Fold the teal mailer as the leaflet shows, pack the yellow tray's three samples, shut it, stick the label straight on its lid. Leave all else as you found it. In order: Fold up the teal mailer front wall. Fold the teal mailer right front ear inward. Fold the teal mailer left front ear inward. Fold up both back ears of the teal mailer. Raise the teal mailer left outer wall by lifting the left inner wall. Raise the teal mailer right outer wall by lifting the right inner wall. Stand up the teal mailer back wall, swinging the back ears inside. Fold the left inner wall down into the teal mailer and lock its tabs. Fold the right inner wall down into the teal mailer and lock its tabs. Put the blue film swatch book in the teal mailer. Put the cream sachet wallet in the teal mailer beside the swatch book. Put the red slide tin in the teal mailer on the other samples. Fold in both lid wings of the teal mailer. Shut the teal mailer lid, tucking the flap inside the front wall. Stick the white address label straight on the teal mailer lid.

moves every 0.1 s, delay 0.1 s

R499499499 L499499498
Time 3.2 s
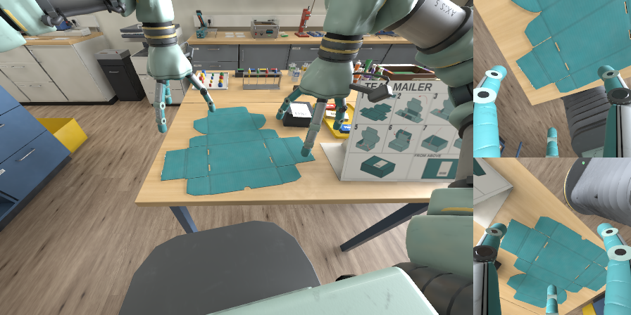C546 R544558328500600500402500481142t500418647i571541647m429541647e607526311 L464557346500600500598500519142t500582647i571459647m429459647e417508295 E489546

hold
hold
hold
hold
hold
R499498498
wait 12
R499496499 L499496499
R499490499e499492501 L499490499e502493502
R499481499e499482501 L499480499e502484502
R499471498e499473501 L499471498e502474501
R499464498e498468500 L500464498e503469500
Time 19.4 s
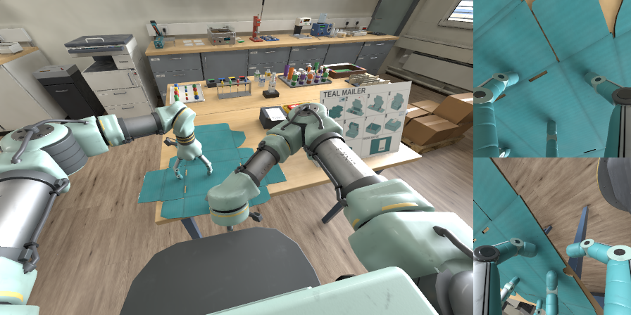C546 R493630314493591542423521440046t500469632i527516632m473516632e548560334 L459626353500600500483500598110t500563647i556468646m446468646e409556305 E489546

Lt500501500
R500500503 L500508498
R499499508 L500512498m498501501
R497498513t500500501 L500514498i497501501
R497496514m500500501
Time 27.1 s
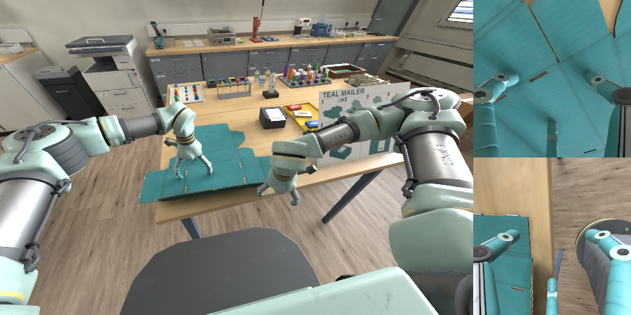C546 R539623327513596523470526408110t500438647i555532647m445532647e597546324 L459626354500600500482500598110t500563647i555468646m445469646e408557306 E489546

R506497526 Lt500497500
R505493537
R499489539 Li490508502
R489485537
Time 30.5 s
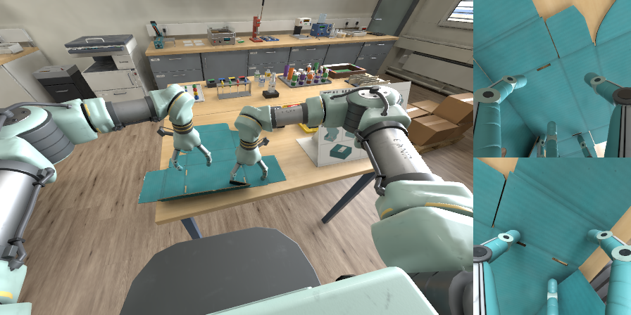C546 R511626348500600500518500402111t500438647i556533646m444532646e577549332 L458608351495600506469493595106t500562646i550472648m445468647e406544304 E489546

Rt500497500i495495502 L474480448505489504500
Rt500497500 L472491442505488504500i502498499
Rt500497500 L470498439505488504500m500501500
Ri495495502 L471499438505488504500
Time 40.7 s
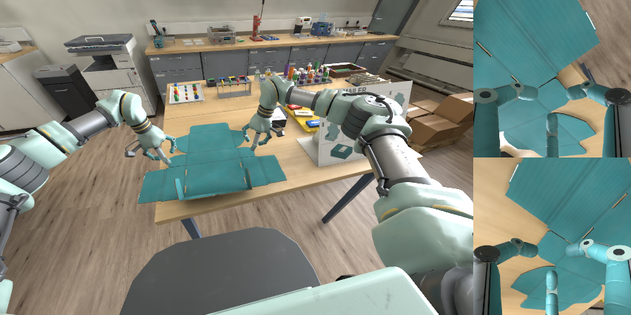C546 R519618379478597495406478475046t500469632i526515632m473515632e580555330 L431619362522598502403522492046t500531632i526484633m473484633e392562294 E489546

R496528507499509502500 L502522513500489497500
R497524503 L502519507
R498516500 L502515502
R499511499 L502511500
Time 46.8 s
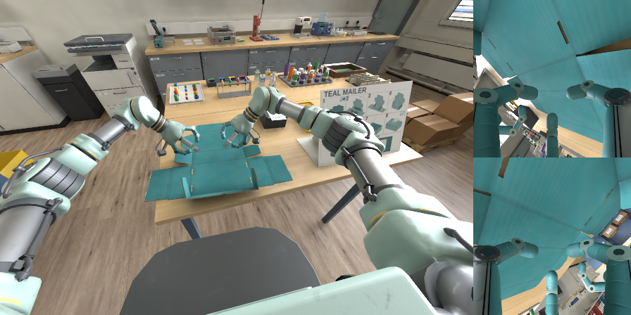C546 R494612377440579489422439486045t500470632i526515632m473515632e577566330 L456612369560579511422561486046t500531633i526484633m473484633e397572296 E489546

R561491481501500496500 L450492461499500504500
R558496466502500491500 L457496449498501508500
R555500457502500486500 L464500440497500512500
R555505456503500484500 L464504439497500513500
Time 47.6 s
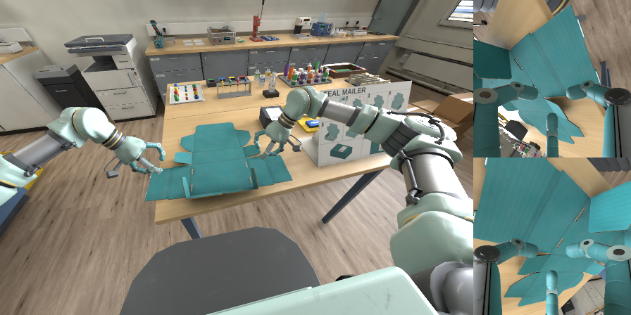C546 R532616361463593494409462484045t500470632i526515632m473515632e607560317 L425615341547588509414548484046t500531633i526484633m473484633e371569271 E489546

R544528491502499485500e512497491 L459526475
R527528490501499490500e506501495 L476529480e492514479
R512525491501500494500 L491527487
R504521494 L499523493
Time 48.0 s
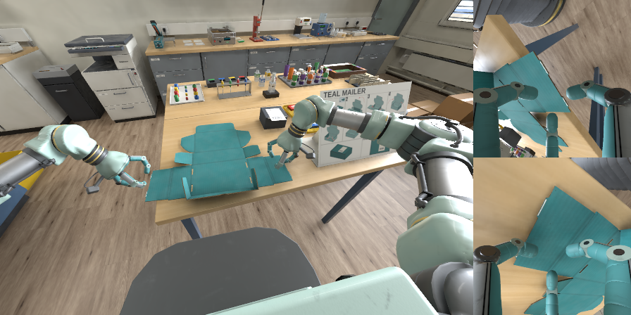C546 R544625359475597495405475482045t500470632i526515632m473515632e611560314 L415624335546588508413547484046t500531633i526484633m473484633e367573262 E489546

R500512497 L502514497
L502506499
Rt500499501
hold
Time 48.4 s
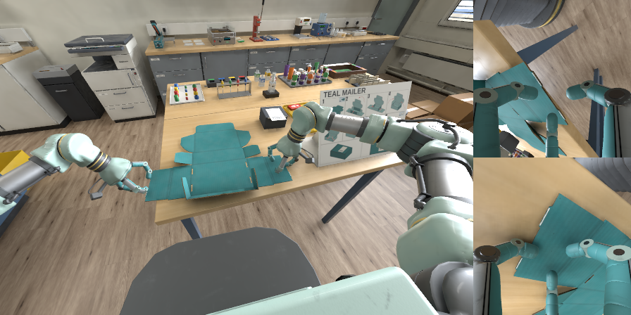C546 R544628358477597496404476483045t500470631i526515632m473515632e611561314 L415628334546588508413547484046t500531633i526484633m473484633e367575262 E489546

Rt500498502
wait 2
R498491500499499501500 L501489500
R496481504499500503500t500498502 L504479503
R488472517498500509500t500498502 L514474516500500501500
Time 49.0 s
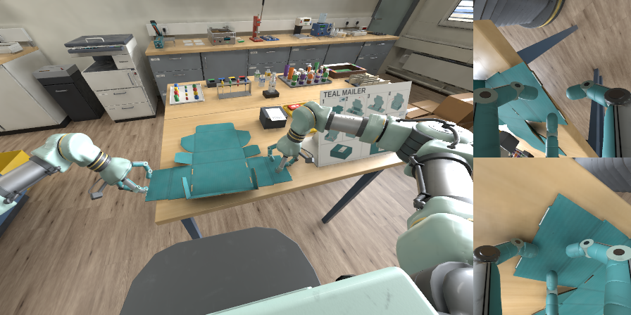C546 R544626358476597496405476482046t500469633i526515632m473515632e611560314 L415626334546588508413547484046t500531633i526484633m473484633e367574262 E489546

R478469532497501516500t500499500 L526475530500500502500
R469473543497501519500t500501499 L537479543500501502500
R463480548497501519500 L541481549500501502500
R460491546498501515500 L540485552500501500500
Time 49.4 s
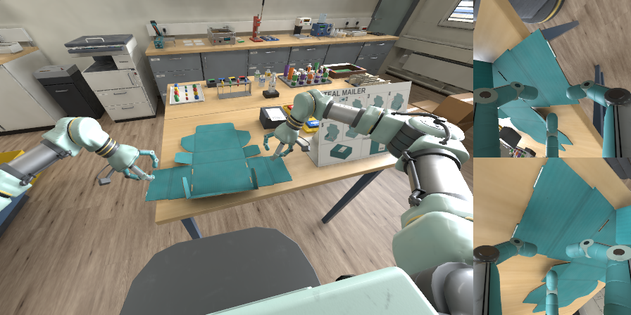C546 R535618370460591493410459485046t500469633i526515632m473515632e604560319 L425619346545589508412545485046t500531633i526484633m473484633e374572275 E489546

R461501540499501511500 L537489552500501498500
R469511528 L532497549501500496500
R480517516 L527504544501500495500
R490521506 L519512532
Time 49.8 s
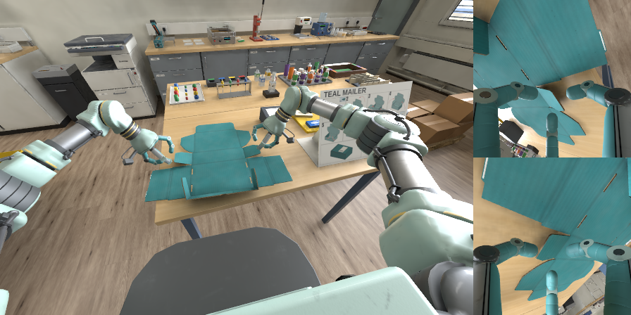C546 R524620380452587492414451486046t500469633i526515632m473515632e592564325 L436617361548588507414548485046t500531633i526484633m473484633e387570289 E489546

R495520501500500499500 L512518520
R498513499 L507521508501500500500
L503520502501500501500
L502513499
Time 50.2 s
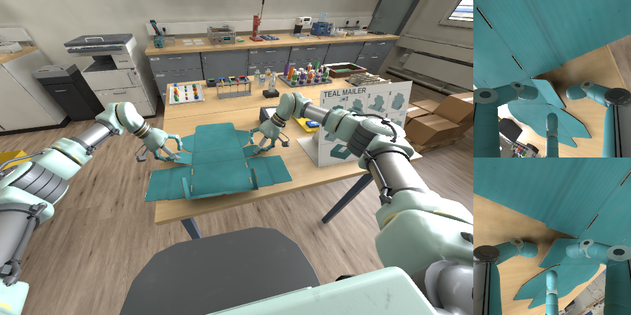C546 R523625381452587492414451486045t500470632i526515632m473515632e589566326 L439623367549587507414549486046t500531633i526484633m473484633e393573293 E489546

hold
L501502499500500501500
hold
hold
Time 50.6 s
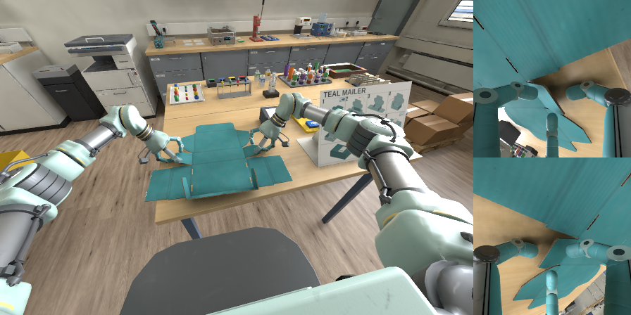C546 R523625382453588492414452485045t500470632i526515632m473515632e589567326 L439625367547588508413548486046t500531632i526484633m473484633e394574294 E489546

Rt500499501
R499499498 L501499499
R499497498 L502495498
R498495497t500498500 L504491498t500501501
R498493496 L505488498
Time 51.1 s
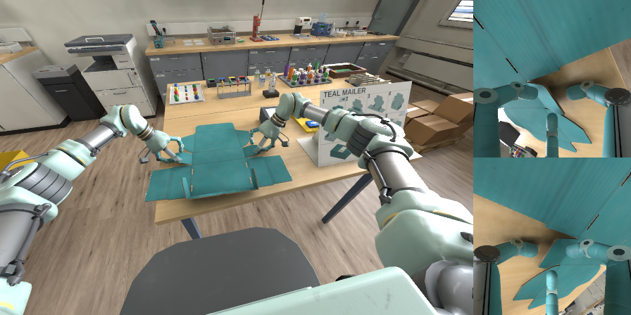C546 R523625381453588492413452486046t500469633i526515632m473515632e589566326 L439624367547588507413548486046t500531633i526484633m473484633e394573294 E489546

R497492496t500499500 L505488498
R495493496t500501500 L506491498
R493494496 L507493498
R492491497 L508492499
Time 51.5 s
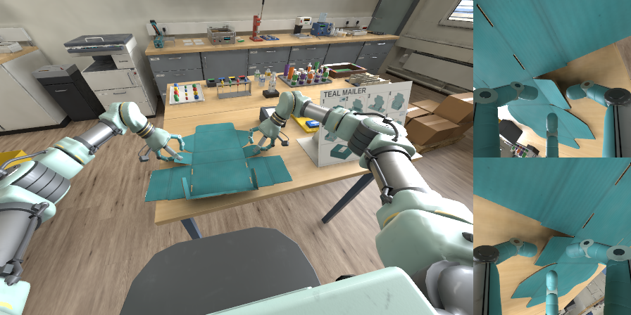C546 R522623380452588492414452486046t500469633i526515632m473515632e589566326 L441621367548588508414548486046t500531633i526484633m473484633e394572294 E489546

R492488497 L508489500
R492485497 L508487500t500499499
R492484497 L509486500
R491484497 L509487500
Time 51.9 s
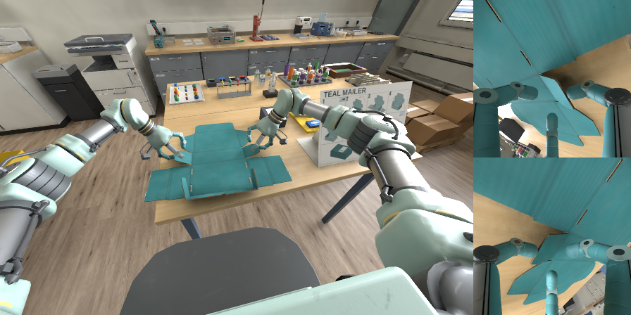C546 R519619380452588492414452486046t500469633i526515632m473515632e589564326 L444618367548588508414548486046t500531633i526484633m473484633e394570295 E489546

R490485497 L509487500
R490486497 L509488500
R489487497 L510488500
R488488496 L511489500
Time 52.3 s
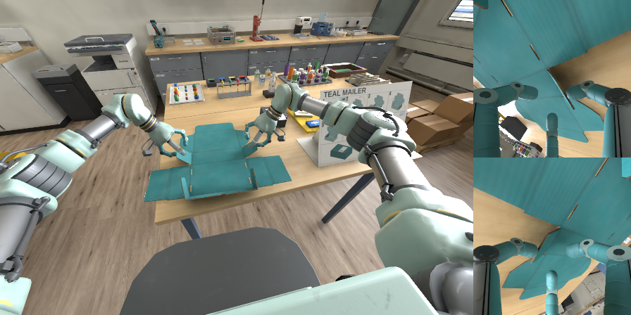C546 R516615379452588492414452486046t500468633i526515632m473515632e587562327 L446615368548588507414548486046t500531632i526484633m473484633e396569296 E489546

R487489496t500501499 L511490500
R487489496 L512490500
R487491496500500502500 L513493501501500498500
R486495496500500505500t500501500 L514495501501500494500
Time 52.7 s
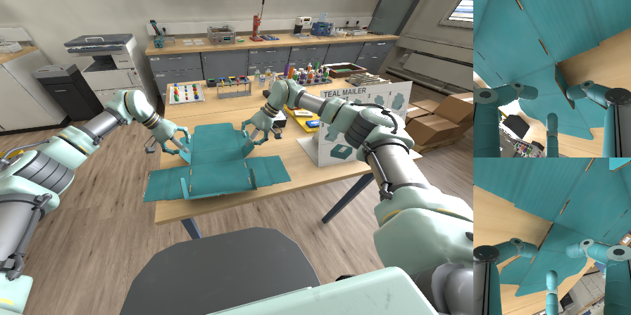C546 R512612379452587492414451486046t500469632i526515632m473515632e585560328 L450612368548587508414548486046t500531632i526484633m473484633e397567297 E489546

R485498496499500510500 L514498501502500490500
R484500496498500513500 L515500501502500487500
R487500497498500513500 L512500501502500488500t500500501
R492499498 L508500500
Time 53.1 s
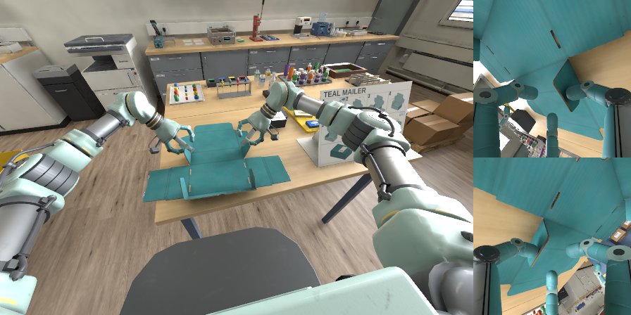C546 R507612378442581490420442487046t500469632i526515632m473515632e586564328 L455612369558581509420558487046t500531632i526484633m473484633e398572297 E489546

hold
hold
hold
L500499499500500499500
hold
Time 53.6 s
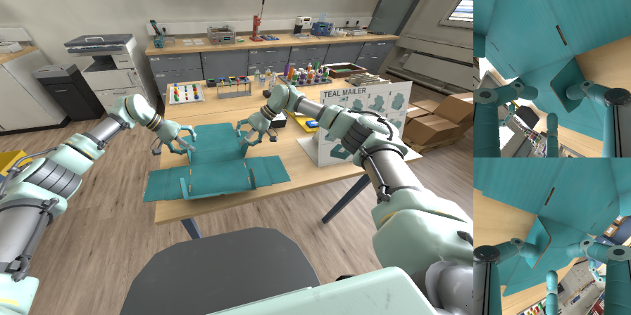C546 R507612378439579490422439487046t500469632i526515632m473515632e586566327 L456612369560579510422561487046t500531633i526484633m473484633e398573297 E489546

R499499498 Lt500500499
hold
hold
R499499498 Lt500499500
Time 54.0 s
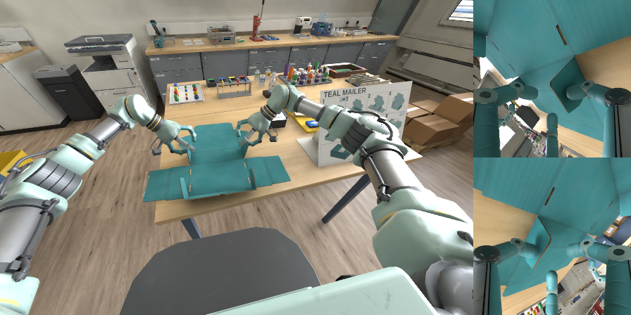C546 R506612378440579490422439487046t500469632i526515632m473515632e586566327 L456612369561579509422562487046t500532632i526484633m473484633e398573297 E489546

R497499497t500500501 L501498498
R489498496 L505498499t500499501
R479498495 L510497500
R471497494 L513499501
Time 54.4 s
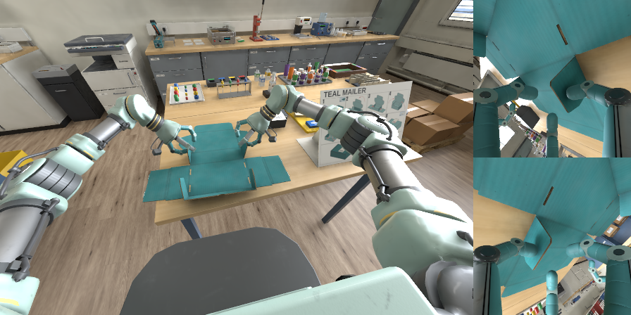C546 R504612377440579490422439487046t500469633i526515632m473515632e585566328 L457612369561579509422562487046t500531633i526484633m473484633e398573297 E489546

R467498494 L513501501
R466501493 L511504500
R467504493 L511507500
R470508493 L512509500
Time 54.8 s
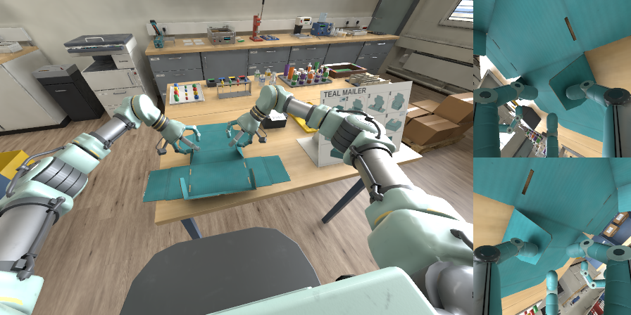C546 R494612376440579490422439487046t500469633i526515632m473515632e578566330 L461613370561579509422562487046t500531633i526484633m473484633e401574298 E489546

R474511494 L514511501t500500501
R478514495t500500501 L515512501
R482516496 L514513501t500501501
R486517496 L512514500
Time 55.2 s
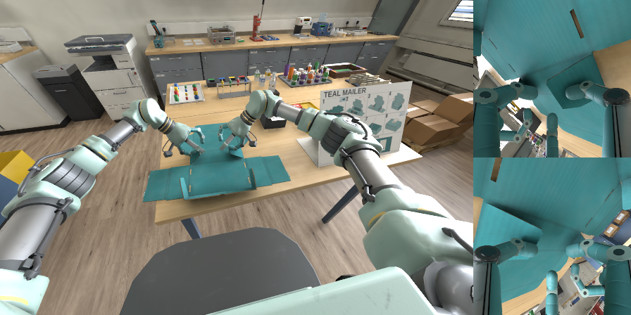C546 R486616374440579490422439487046t500469634i526515632m473515632e573569331 L465617371561579509422561487046t500530634i526484633m473484633e404576299 E489546

R490515497 L509513500
L506509499
R498504498t500499500 Lt500502501
Rt500499500
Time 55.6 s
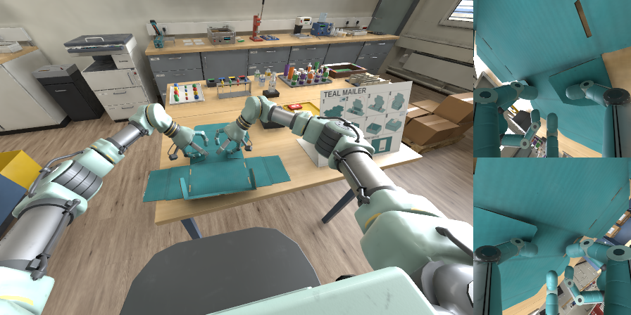C546 R483620374440579490422439487046t500469634i526515632m473515632e571571331 L467620371561579510422561487046t500531634i526484633m473484633e405578300 E489546

hold
hold
hold
hold
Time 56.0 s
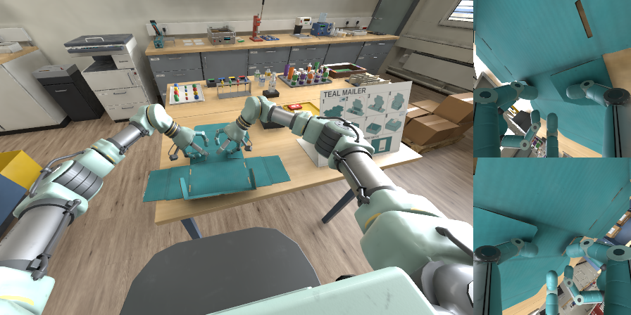C546 R483620374440579490422439487046t500469634i526515632m473515632e570571331 L467621371561579509422561487046t500532634i526484633m473484633e405578300 E489546

R511493502t500498501 L500489500
R523485505 L498479501
R533477508 L488472500
R538473506 L475472496
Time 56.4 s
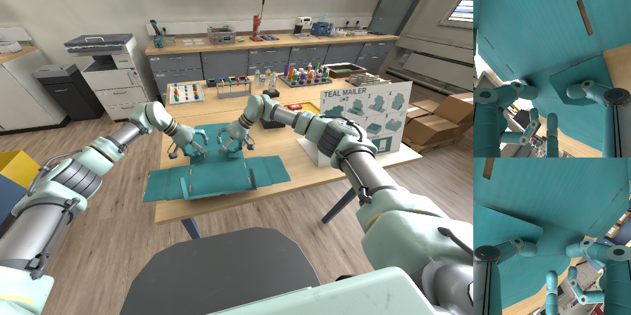C546 R489617375440579490422439487047t500468634i526515632m473515632e574569330 L467616372561579509422561487047t500532635i526484633m473484633e405576300 E489546

R542477504 L462479488
R546482501t500501499 L453485481t500499499
R552487494500500499500t500501498 L452491470500500503500t500499498
R556491484500500497500 L455494459499500506500
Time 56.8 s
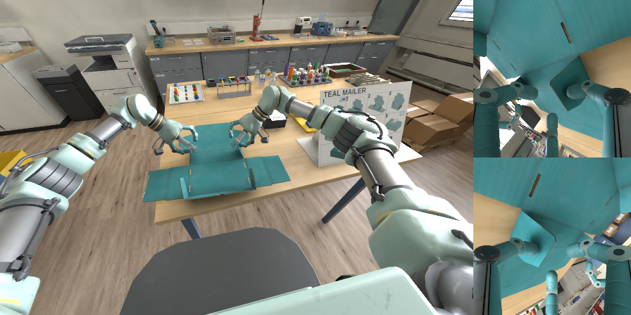C546 R502611377440579490422439487046t500469633i526515632m473515632e584566328 L454611367560579510422561487046t500531634i526484633m473484633e395572295 E489546

R556495470501500493500 L462497448498500510500
R553499460502500489500 L466500442498500512500
R551504458502500485500 L463505446498500511500
R552509463503500483500 L456509454498500508500
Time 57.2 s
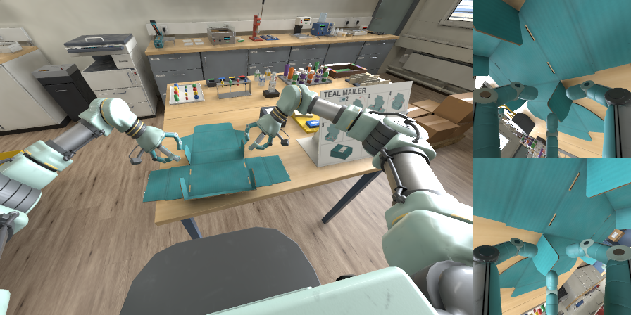C546 R520611367447585492417447486046t500469633i526515632m473515632e601563321 L441611351551586509416552486046t500531633i526484633m473484633e381571283 E489546

R556515474502500482500 L447514464499500505500
R558519484503499482500 L442516470499500503500
R557522490502499483500 L445519473
R551525491502499484500 L452521476
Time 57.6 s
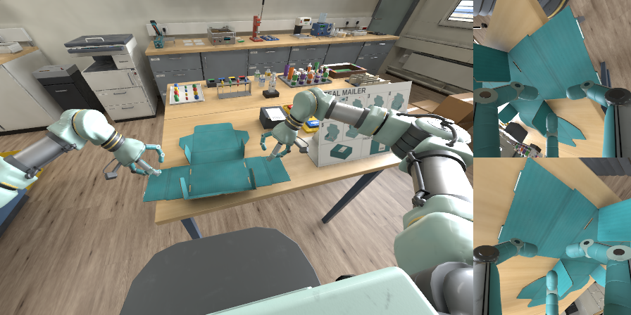C546 R538617361464593495408464484046t500469633i526515632m473515632e610559314 L424616341547588508413548485046t500531633i526484633m473484633e371571270 E489546

R537526490502500487500 L467525479
R522526490501500491500 L481527484
R509523492501500495500 L492525490
R502519495 L497521495
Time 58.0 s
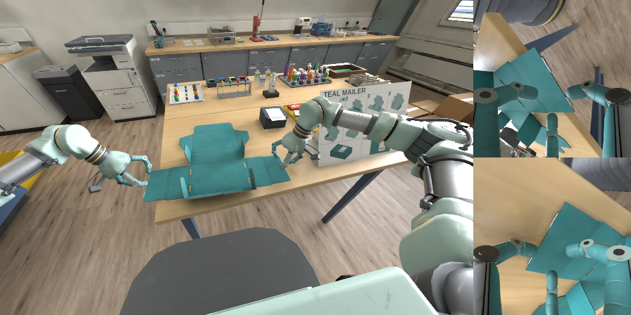C546 R548625358476597496404475484046t500469633i526515632m473515632e614560312 L416624336547588508413547485046t500531633i526484633m473484633e368573263 E489546

R500511498 L499513498500500501500
hold
hold
hold
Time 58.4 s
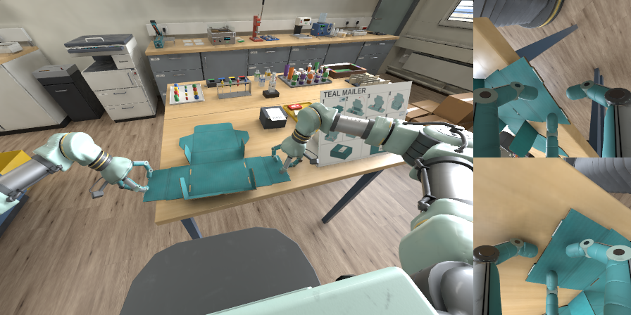C546 R548628358476597496404476484046t500469632i526515632m473515632e614562312 L415628335546588508413547485046t500531633i526484633m473484633e368575263 E489546

hold
Rt500500501
hold
hold
R500500499 L501498500
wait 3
R495500498500500500500t500499501
R490500497500500499500 L502499500
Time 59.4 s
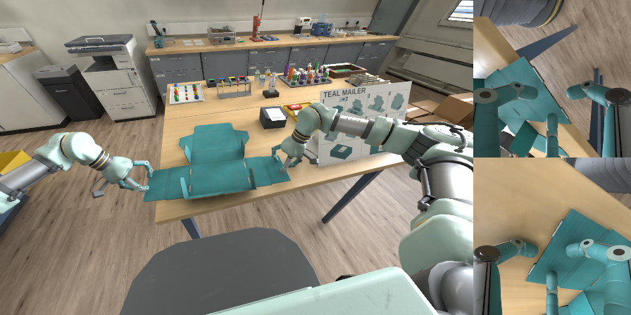C546 R548628358477597496404476484046t500469632i526515632m473515632e613562312 L415628336546588508413547485046t500531633i526484633m473484633e368575263 E489546

R485500496
R483501496500500498500 L503499501
R483501496
R483501496500500498500 L503498501
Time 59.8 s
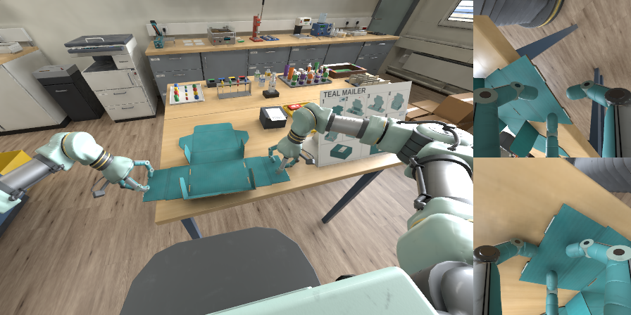C546 R544628357479598496404478484046t500469633i526515632m473515632e611562314 L416628336546588508413547485046t500531633i526484633m473484633e368575264 E489546

R487501496
R490501497 L503498500
L503499500
R496500498500500502500
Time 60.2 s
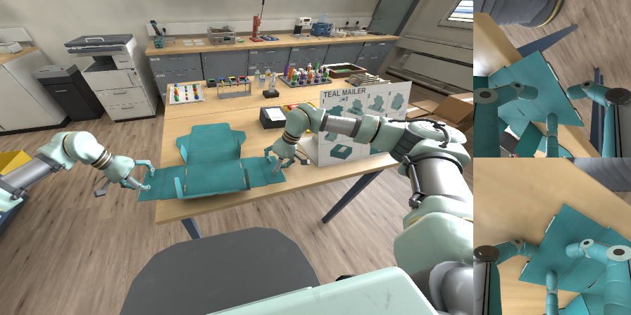C546 R540629356480598496403480484046t500469632i526515632m473515632e608562316 L417628336546588508413547485046t500531633i526484633m473484633e368575264 E489546

R498498498499500506500 L503498499
R499495498498500512500 L502497499
R500493499497500518500 L502495499t500499500
R501491499497500521500t500502500 L502494499
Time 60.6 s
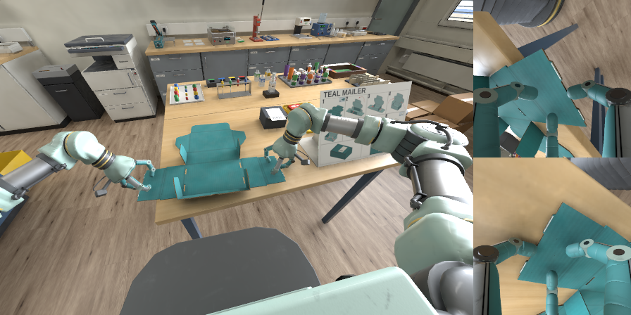C546 R540627356472596495406471484047t500467633i526515632m473515632e611563314 L417628336546588508413547485047t500533633i526484633m473484633e369575264 E489546

R501490499497500522500 L502494499
R501489499497500521500t500503499 L502493499t500497499
R501489499497500520500t500504499 L503493499
R500489499497500518500 L503491500
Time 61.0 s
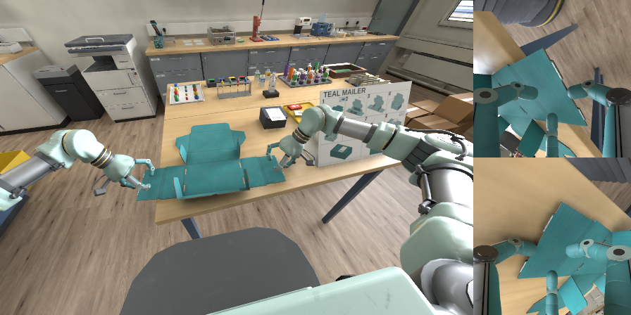C546 R540624356452587492414451486048t500466634i526515632m473515632e616567308 L417626336546589508413546485047t500533633i526484633m473484633e368574264 E489546

R499488499498500515500t500505499 L504490499t500496499
R497487499498499511500 L505488499
R496487498499499508500t500506499 L506488499t500495499
R494487498499499506500 L507487500
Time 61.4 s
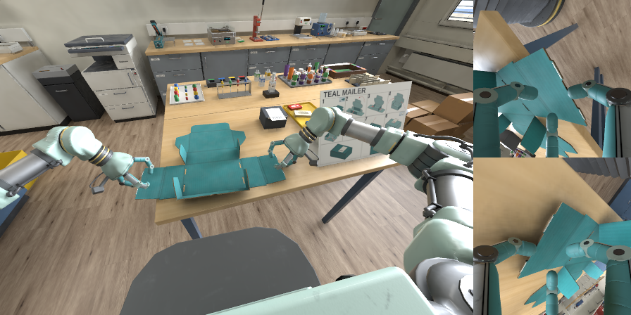C546 R540621356441580490421440487047t500467634i526515632m473515632e618568306 L418623336546589508413546485047t500533633i526484633m473484633e368573265 E489546

R493487497500500505500 L508487500t500494499
R492487497499500504500t500506500 L509488500
R492490497 L507491500t500494499
R496494499500500502500t500501500
